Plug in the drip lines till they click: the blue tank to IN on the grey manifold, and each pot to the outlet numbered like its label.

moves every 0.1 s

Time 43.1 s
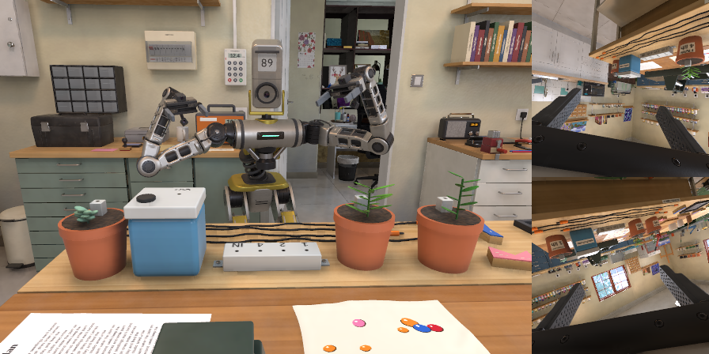C515 R435523555549528417587491548110e385574583 L555509546435542436565486425110e618551597

hold
R500499500 L500499500
R500495500e500495500 L500495500e500495500
R500489500e500489500 L500489500e500489500
R500484500e501485500 L500484500e500484500
R500481500e501481500 L500481500e500480500
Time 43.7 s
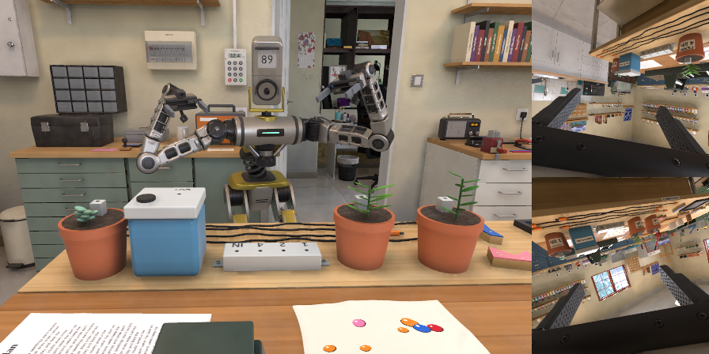C515 R435518555549528417587491548110e385569583 L555505546435542436565486425110e618547597

R500477500e499476500 L500477500e500477500
R500474500e497473501 L500474500e499475498
R500475500e497474501 L500475500e499476498
R500480500e499480500 L500479500e500480500
R500482500e501483500 L500482500e500482500
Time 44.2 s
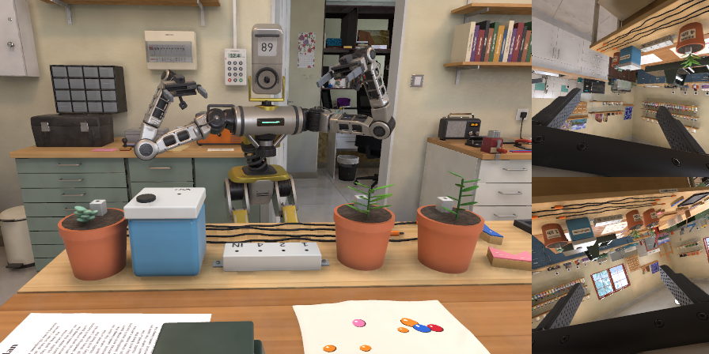C515 R435506555549528417587491548110e384556583 L555492546435542436565486425110e618534596

R500481500e501481500 L500481500e500481500
R500479500e500479500 L500480500e500480500
R500480500e500480500 L500480500e500480501
R500480500e500480500 L500479500e500479500
R500481500e500481500 L500480500e500480500
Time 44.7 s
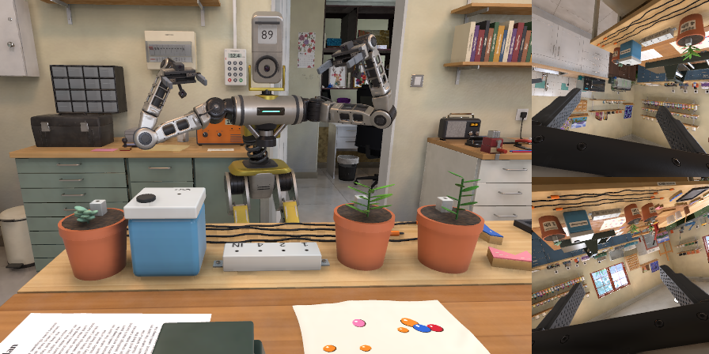C515 R435495555549528417587491548110e384545583 L555481546435542436565486425110e618523596

R500481500e500481500 L500482500e500481500
R500481500e501482500 L500482500e500482500
R500479500e500479500 L500479500e500479500
R500480500e500480500 L500480500e500480500
R500481500e500481500 L500481500e500481500
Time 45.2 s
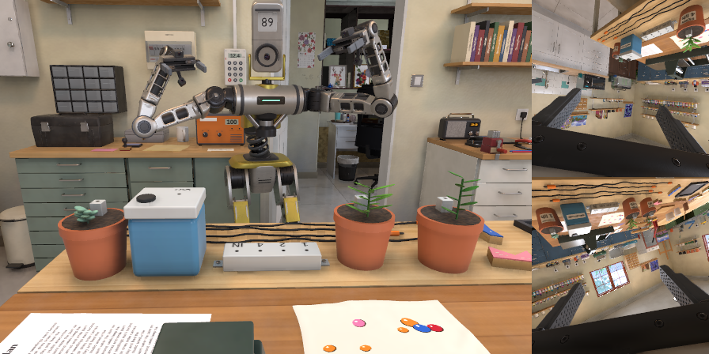C515 R435484555549528417587491548110e384534583 L555470546435542436565486425110e618512596

R500481500e501481500 L500481500e500481500
R500479500e500479500 L500479500e500479500
R500480500e500480500 L500480500e500479501
R500481500e500481500 L500481500e500481501
R500482500e501482499 L500481500e500482500
